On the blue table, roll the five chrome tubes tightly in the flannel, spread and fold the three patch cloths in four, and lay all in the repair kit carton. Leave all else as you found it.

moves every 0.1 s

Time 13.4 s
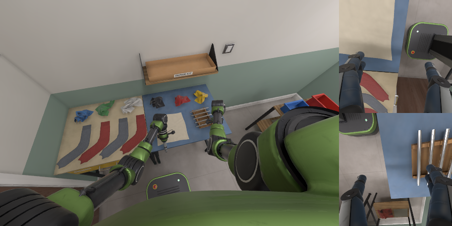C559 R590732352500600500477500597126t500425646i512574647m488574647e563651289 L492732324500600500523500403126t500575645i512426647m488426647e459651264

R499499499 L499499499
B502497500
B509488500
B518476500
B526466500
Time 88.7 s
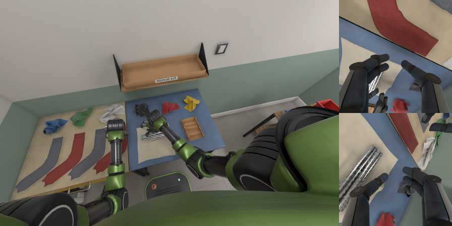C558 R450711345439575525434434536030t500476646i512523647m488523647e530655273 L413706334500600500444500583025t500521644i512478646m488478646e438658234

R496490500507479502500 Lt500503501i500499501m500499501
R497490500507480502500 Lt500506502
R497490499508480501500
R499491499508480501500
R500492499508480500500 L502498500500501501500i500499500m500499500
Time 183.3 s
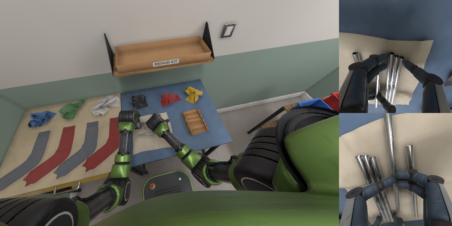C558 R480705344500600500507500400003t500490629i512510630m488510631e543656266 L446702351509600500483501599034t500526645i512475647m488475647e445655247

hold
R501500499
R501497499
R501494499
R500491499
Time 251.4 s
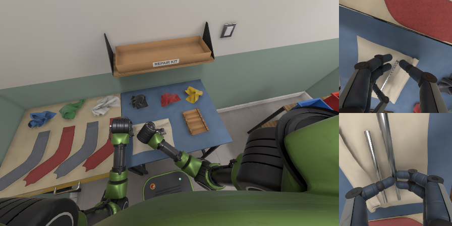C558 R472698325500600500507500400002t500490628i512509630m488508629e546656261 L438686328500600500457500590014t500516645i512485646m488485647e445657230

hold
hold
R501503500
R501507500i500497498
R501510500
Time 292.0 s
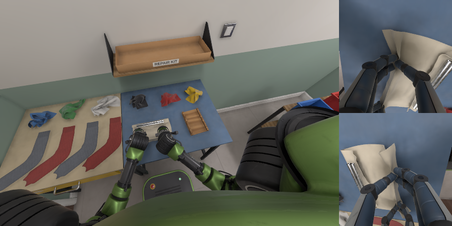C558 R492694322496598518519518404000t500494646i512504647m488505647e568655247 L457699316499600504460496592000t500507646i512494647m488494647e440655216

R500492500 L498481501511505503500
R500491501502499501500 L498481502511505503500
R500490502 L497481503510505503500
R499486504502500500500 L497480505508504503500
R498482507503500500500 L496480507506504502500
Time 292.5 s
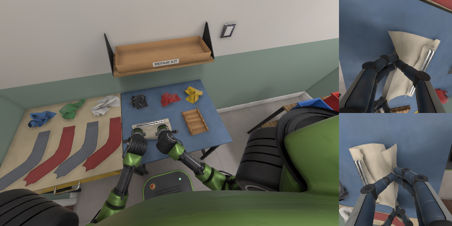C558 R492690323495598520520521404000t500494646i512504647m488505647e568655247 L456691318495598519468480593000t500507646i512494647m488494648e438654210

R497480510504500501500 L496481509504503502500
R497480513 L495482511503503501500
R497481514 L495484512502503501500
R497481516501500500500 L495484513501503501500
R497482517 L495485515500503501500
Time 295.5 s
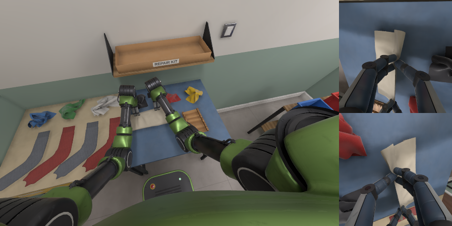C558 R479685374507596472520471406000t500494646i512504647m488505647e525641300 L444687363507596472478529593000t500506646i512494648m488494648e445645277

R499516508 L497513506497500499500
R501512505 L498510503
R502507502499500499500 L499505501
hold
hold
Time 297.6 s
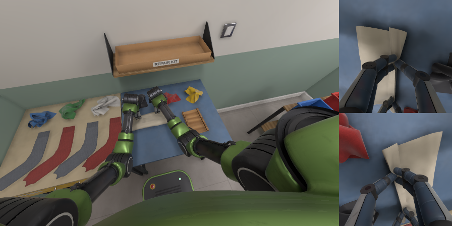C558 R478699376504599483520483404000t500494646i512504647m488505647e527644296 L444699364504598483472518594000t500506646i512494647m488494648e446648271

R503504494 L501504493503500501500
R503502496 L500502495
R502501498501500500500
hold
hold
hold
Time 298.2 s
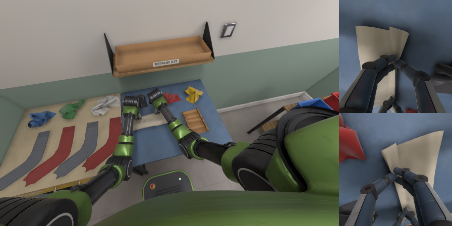C558 R479700374503599485520485403000t500494646i512504647m488505647e528646293 L444700363504599485472515595000t500506646i512494647m488494648e446649268

Rt500516492i500487494m500487494 L499499499t500484491i500514493m500514493
R502499500t500504496i500498497m500497497 Lt500495496i500503497m500503497
R501498501t500492499i500510499m500509499 L498498500t500508499i500492499m500492499
R501497502t500487500i500514500m500513500 L498497501t500512499i500488499m500488499
R500495502t500486501i500515500m500513500 L499495501t500514500i500486500m500487500
R500493502t500492500i500508500m500508500 L500493502t500508500i500492500m500492500
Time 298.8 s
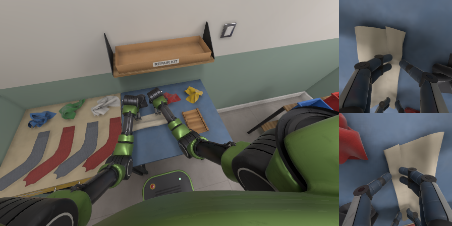C558 R479699375504599485520485403019t500481646i512517646m488517647e528645294 L444699364504599485472516595018t500518645i512483646m488483646e446649269

R500490502t500497500i500503500m500503500 L500490502m500497500
R500487501 L500487502
R499484501t500501500 L500484501t500499500
R499483500 L500482501
R500487500m500499500 L500486500
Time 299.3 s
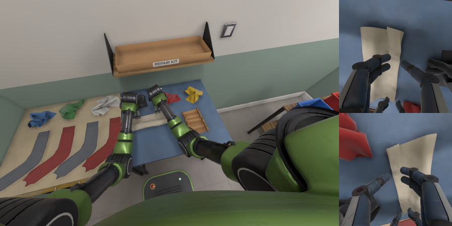C558 R479693376503599485520485403021t500481645i512519647m488519647e527645295 L443693365504599485472515595020t500519645i512482646m488482646e446648271

hold
hold
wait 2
R502498497t500491500i500508500m500509500 L500498497t500510500i500491500m500491500
R505497495501500500500t500483500i500516500m500517500 L499497495501499500500t500517500i500483500m500483500
R509496492502500500500 L497496491
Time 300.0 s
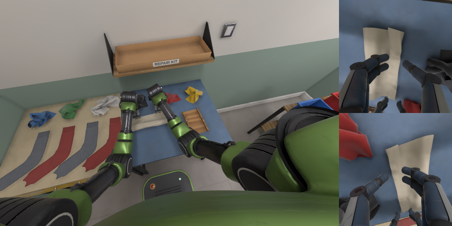C558 R479691376503599485520485403027t500477645i512522647m488521647e528645295 L443692364504599485472516595028t500523645i512478646m488478646e446648270

R512496490502500501500 L496495488502499501500i500490500
R514495488503500501500 L495495485503498501500t500504500
R516496487503500501500i500502500 L495496483503498501500
R516496486503500501500 L494497483503498501500
R516497485503501500500 L494497482503498501500
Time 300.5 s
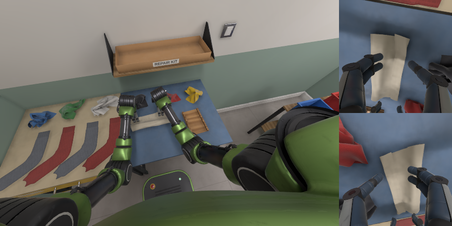C558 R485690371502599490520489403053t500464645i512534647m488535647e533649288 L441690358503599489469511594054t500536645i512465646m488465646e445651263

R516498485503501500500 L494498482503498501500
R516499484504501500500 L495499482504498501500
R515500484504500501500 L495501482503498501500
R515502484503500501500 L495502482503498501500
R515504484502501501500 L495503483503498501500
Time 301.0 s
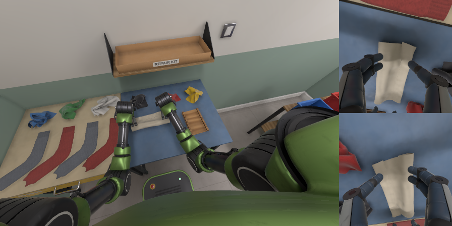C558 R492690365501600495520495402054t500464645i512535647m488535647e539653279 L439690351502600494466506594054t500536645i512465646m488465646e445654254

R514506485502501500500 L496505483503498501500
R512507485502501500500 L497507484
R510508487503501500500 L497508485502499501500
R508507489 L498507488502499501500
R506506492 L499505491
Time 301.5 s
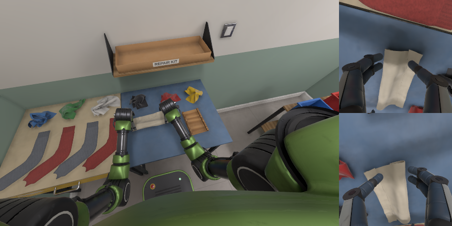C558 R496693360501600498518498402054t500464645i512535647m488535647e544655271 L437693345501600498464502593054t500536645i512465646m488465646e445656245

R504502495501500501500 L500503495
R502501497 L500501498
hold
hold
hold
R500501499 L500501499
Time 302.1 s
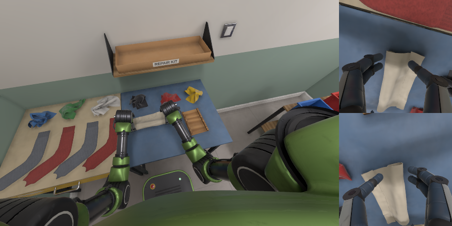C558 R498694358500600499518499402054t500464645i512535647m488535647e545656269 L437694344500600498463502593054t500536645i512465646m488465646e445656244

R500502499 L500502499
R500505499 L500505499
R500507500 L501507499500501500500
R500509500500499500500 L501509499
R500509500 L501509499
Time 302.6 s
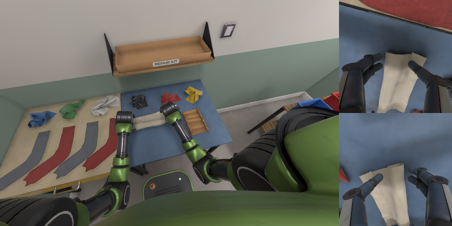C558 R497697358500600499519499402054t500464645i512535647m488535647e545656269 L437697344500600498464502593054t500536645i512465646m488465646e445656243

R500510499 L501510500500501500500
R500510499 L501510500
R500509499500499500500 L501509500501502500500
R500508499 L501508499
R500507499 L501507499
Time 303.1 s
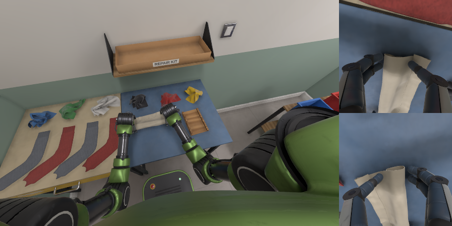C558 R497701358500600499520499402054t500464645i512535647m488535647e545656268 L437701344500600499466501594054t500536645i512465646m488465646e445656242

R500505499 L501505499
hold
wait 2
Rt500504500i500496500m500496500 Lt500496500i500504500m500504500
Rt500505500i500495500m500495500 Lt500495500i500505500m500505500
Ri500495500m500495500
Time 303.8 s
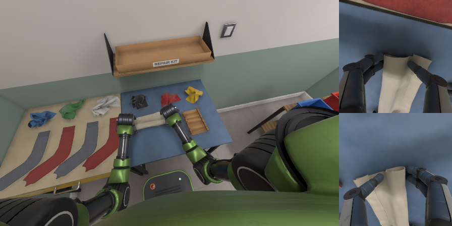C558 R497702358500600499520499402049t500467645i512532647m488532647e545656268 L437702344500600499466501594049t500534645i512468646m488467646e445656242

Rt500505500i500495500m500495500 Lt500495500i500505500m500505500
Rt500505500i500495500m500495500 Lt500495500i500505500m500505500
Rt500505500i500495500m500495500 Li500505500m500505500
Rt500505500i500495500m500495500 Lt500495500i500505500m500505500
Rt500505500i500495500m500495500 Lt500496500i500504500m500505500
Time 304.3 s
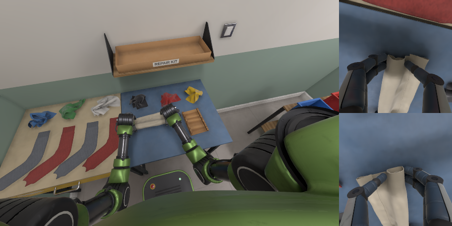C558 R497702358500600499520499402035t500473645i512525647m488525647e545656268 L437702344500600499466501594036t500527645i512474646m488474646e445656242

Rt500505500i500495500m500495500 Lt500496500i500504500m500505500
Rt500504500i500495500m500495500 Lt500496500i500504500m500505500
Rt500504500i500495500m500495500 Lt500496500i500504500m500505500
Rt500504500i500495500m500495500 Lt500496500i500504500m500505500
Rt500504500i500495500m500495500 Lt500496500i500504500m500505500
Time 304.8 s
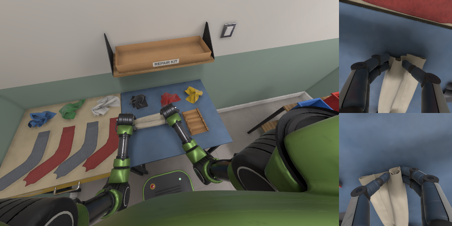C558 R497702358500600499520499402024t500479645i512519647m488520647e545656268 L437702344500600499466501594025t500522645i512480646m488480647e445656242

Rt500504500i500495500m500494500 Lt500496500i500504500m500505500
Rt500504500i500495500m500494500 Lt500496500i500504500m500505500
Rt500504500i500495500m500494500 Lt500495500i500504500m500505500
Rt500504501i500495500m500494500 Lt500495500i500504500m500505500
Rt500504500i500495500m500494499 Lt500495500i500504500m500506500
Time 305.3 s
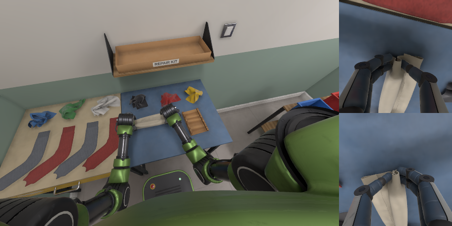C558 R497702358500600499520499402010t500485645i512512647m488512647e545656268 L437702344500600499466501594013t500516645i512486646m488486647e445656242

Rt500505500i500494500m500493499 Lt500495500i500504500m500506499
Rt500506500i500494500m500493499 Lt500495500i500505500m500506499
Rt500506500i500494500 Lt500495500i500505500m500507499
Rt500501499i500494499m500493499 Lt500495500i500505500
Ri500493499m500492499 Lt500494499i500505500m500506499
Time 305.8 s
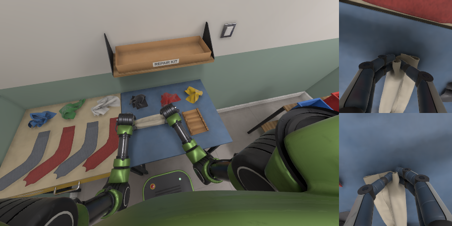C558 R497702358500600499520499402002t500488647i512506648m488509648e545656268 L437702344500600499466501594002t500511646i512492647m488491648e445656242

Rt500507497i500495498m500493497 Lt500493499i500505500m500507499
Rt500517493i500489494m500487493 Lt500498499i500505500m500503499
Rt500526487i500484490m500481489 Li500506499
Rt500527485i500481489m500479488 Lt500493497i500505498m500508497
R501500500m500480489 Lt500483492i500511494m500515493
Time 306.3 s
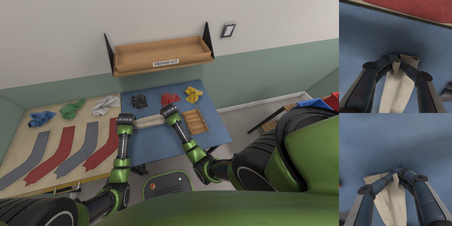C558 R497702358500600499520499402000t500490645i512502646m488506647e545656268 L437702344500600499466501594000t500510646i512496647m488491648e445656242

Ri500482490 Lt500474486i500517490m500522489
Rt500525486 Lt500473484i500519489m500523488
hold
Lt500475485
Li500518490
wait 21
R500499499 L500499499
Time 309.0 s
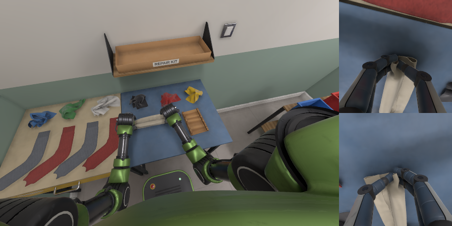C558 R497702359500600499520499402000t500491645i512502646m488506647e545656269 L437702344500600499466501594000t500507645i512497646m488492647e445656242

R500497499 L500498499
R500495499 L500496499
R500494499 L500494500
R500493499 L500493500500500500500
R500492499 L501492500
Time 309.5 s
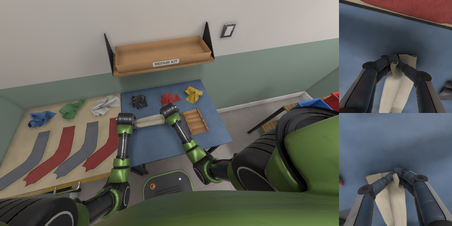C558 R497700358500600499520499402000t500491645i512502646m488506647e545656268 L437700344500600499466501594000t500507645i512497646m488492647e445656242

R500491499 L501491499
R500491499 L501491499
R500491499 L501491499
R500491499 L501491499
R500491499 L501492499
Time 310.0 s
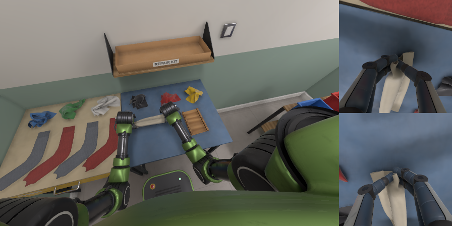C558 R497697358500600499520499402000t500491645i512502646m488506647e545656269 L438697344500600499466501594000t500507645i512497646m488493647e445656243

R500492499 L500492499
R500494499 L500494499
R500495499 L500495499
hold
hold
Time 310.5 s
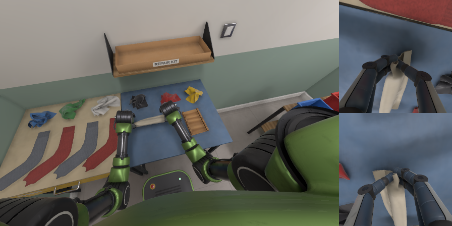C558 R497695358500600499520499402000t500491645i512502646m488506647e545656269 L438695344500600499466501594000t500506645i512497646m488493647e445656243

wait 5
R500497499502500500500 L501496499501500500500
R500494498503500501500 L501494498503501501500
R501490497505500501500 L501490497505501501500
R501487496507500502500 L501487496507501502500
R501485495509500502500 L501485495509501502500
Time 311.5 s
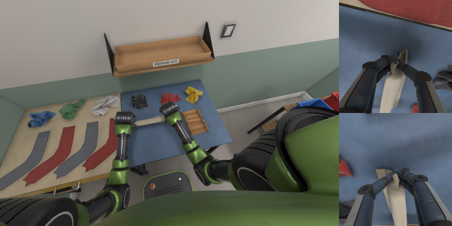C558 R497692358499600503520503402000t500491645i512502646m488506647e546656267 L438693344499600502467497594000t500506645i512497646m488493647e445656240

R502484494510500502500 L501484494510501503500
R502483494510500502500 L501483494510502503500
R502484493510500503500 L502483494510502503500
R501485494510500503500 L502484494510501502500
R501486494510500503500 L502485494510501502500
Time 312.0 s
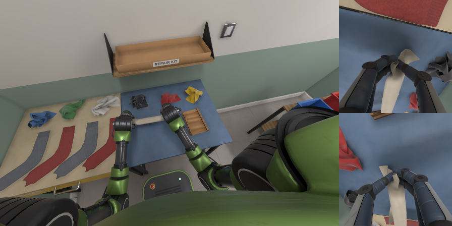C558 R497686356496598517520518404000t500491645i512502646m488506647e551657260 L438686342495598517470482594000t500506645i512497646m488493647e445657232

R501487494510500502500 L501487494510500502500
R502487494510500502500 L501488494510500503500
R502488494510500502500 L501489494510500503500
R502488494510500503500 L502488494510500502500
R502489493510500503500 L502488494510500502500
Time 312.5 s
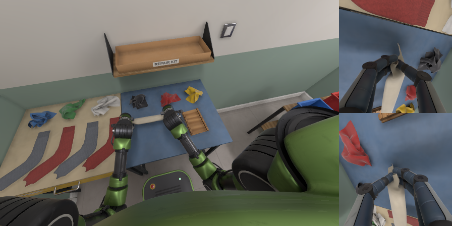C558 R498680354492594533519534408000t500491645i512502646m488506647e556657253 L439680340492594533471466590000t500506645i512497646m488493647e445656223

R502489493510500503500 L502488493511500502500
R502489493510500502500 L502489493510500503500
R501490494509500502500 L501490493509500502500
R501492495508500502500 L501492495507500502500
R501494496506500502500 L501494496506500501500
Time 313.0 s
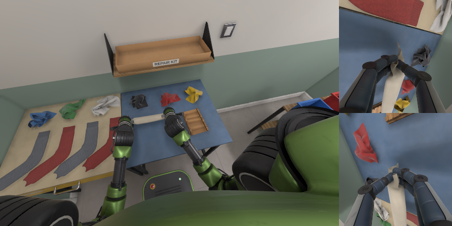C558 R498676352489589545517546413000t500491645i512502646m488506647e561656247 L439676338489589545472454584000t500506645i512497646m488493647e444655214

hold
hold
hold
R500499499 L500499499
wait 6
R500500499501500500500 L500500499502500501500
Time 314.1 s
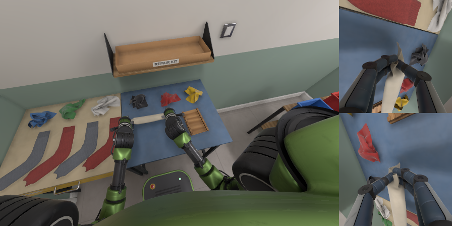C558 R498675352488587549517550415000t500491645i512502646m488506647e562656246 L439675338488587548473451583000t500506645i512497646m488493647e443655213

R500502499503500501500 L500502499503500501500
R501504499505501501500 L500504499505500501500
R501505500507501502500 L500505499507500501500
R501506500508500502500 L500506500508500502500
R500507500509500502500 L500507501509500502500
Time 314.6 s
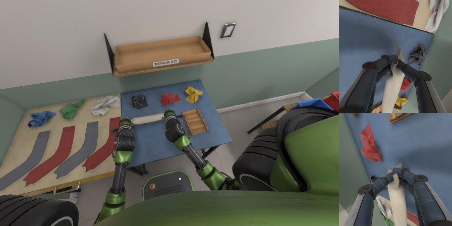C558 R498676352487583555515556419000t500491645i512502646m488506647e565655243 L439676338487583555474444579000t500506645i512497646m488493647e443654209

R500508501509500502500 L500508501509500503500
R499508502510500502500 L500508502510500503500
R499510503510500502500 L499510503510500502500
R499511504510500503500 L499512504509500502500
R499513507509500503500 L499514506509500502500
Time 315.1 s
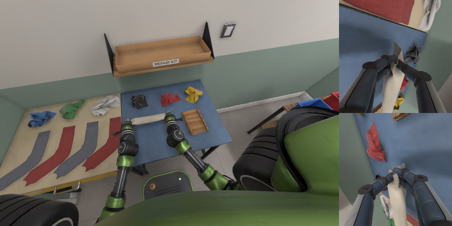C558 R498680354485573566513568428000t500491645i512502646m488506647e567654241 L438681340484574565476433570000t500506645i512497646m488493647e442653205

R498515509508500502500 L498514509508500502500
R498515510508500502500 L498514510508500502500
R497514511507500502500 L497514511508500502500
R497513512506500501500 L498513512
R496512512 L497512512
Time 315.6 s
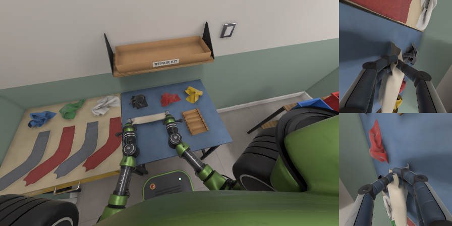C558 R497687359483565574511576436000t500491645i512502646m488506647e566655242 L437687345482566573478425562000t500506645i512497646m488493647e442654208

R497512513 L497511513502500500500
R497511513 L497512513
R497511514 L497511514
R497510514 L497510514
R496509515 L496509514
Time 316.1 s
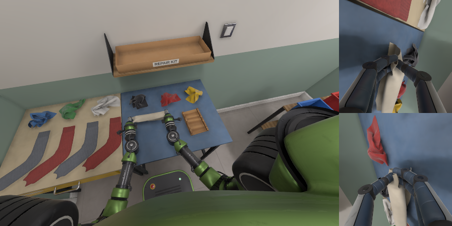C558 R495692364483564575512577437000t500491645i512502646m488506647e561656247 L436692350482564574478424561000t500506645i512497646m488493647e444655214

R497508515 L496508515
R496507515 L496508515
R497507515 L496507516
R496506515 L496506515
R497505514 L497504514
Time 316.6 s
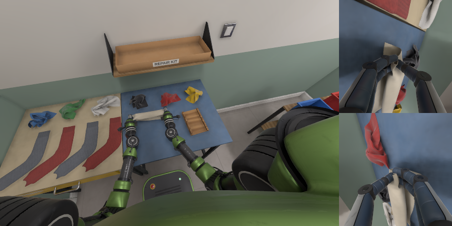C558 R494696372483564575512577437000t500491645i512502646m488506647e556657252 L434696358482564574478424561000t500506645i512497646m488493647e445656221

R497503512 L497503511
R498502508 L498502509
R499500504
hold
hold
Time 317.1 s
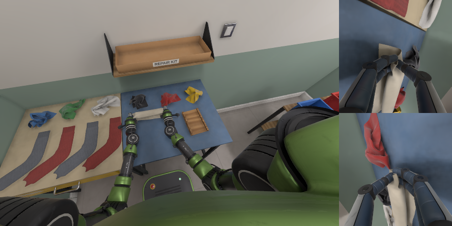C558 R493697376483564575512577437000t500491645i512502646m488506647e554657254 L433697362482564574478424561000t500506645i512497646m488493647e445657225

hold
R500499500 L500499500
R500500501501500501500 L500499501
R500500503 L499499502
R499501503 L499500503501500500500
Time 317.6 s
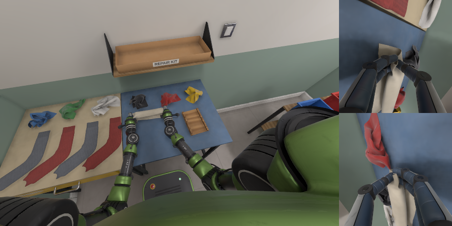C558 R493697376482564575511577437000t500491645i512502646m488506647e554657255 L433697362482564574478424561000t500506645i512497646m488493647e445657226

R499501503501500500500 L499502504
R499503503502500500500 L500503503502500501500
R500504502503500501500 L500504501503500501500
R500504500504500501500 L500504499504500501500
R501503497504500501500 L501504497
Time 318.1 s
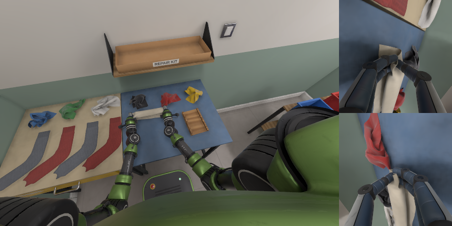C558 R492699378482561577511579439000t500491645i512502646m488506647e553657256 L433699363481562576479422558000t500506645i512497646m488493647e445657227

R501501495503500501500 L501502495503500501500
R502501493502500501500 L502501493
R502500493 L502500493502500500500
R502500493 L502499493
R502499494501500500500 L501499494
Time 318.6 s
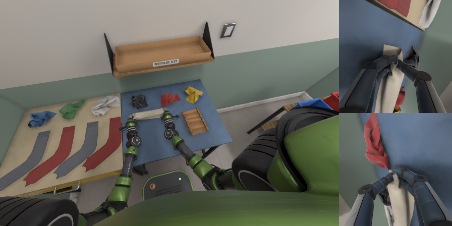C558 R493699376481559579510581442000t500491645i512502646m488506647e554657255 L433700361481559578479420556000t500506645i512497646m488493647e445657225

R501499495 L501499495
R501499496 L501499496
hold
hold
hold
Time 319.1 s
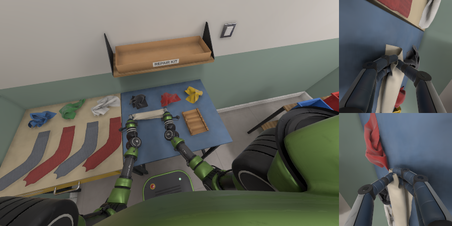C558 R493699374481558579510581442000t500491645i512502646m488506647e555657254 L434700360481559578479420556000t500506645i512497646m488493647e445656224

R500499499
hold
R501496498498500500500 L500496498498500500500
R501493497496500499500 L500493497496500499500
R502488495493500498500 L501488495493500498500
R502485493491500498500 L502485493491500498500
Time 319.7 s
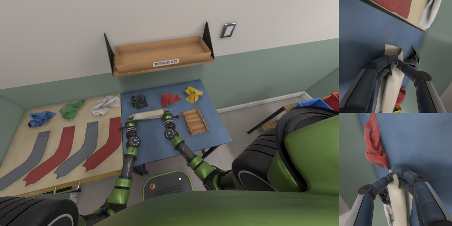C558 R493698374482561577510579440000t500491645i512502646m488506647e556657253 L434698360481562576478421558000t500506645i512497646m488493647e445656223

R502482491489500498500 L502482491490500498500
R502482489489500497500 L503481490489500498500
R502482489488500497500 L503482489488500497500
R503483488487500497500 L504483488487500497500
R503484488486500497500 L504484488486501496500
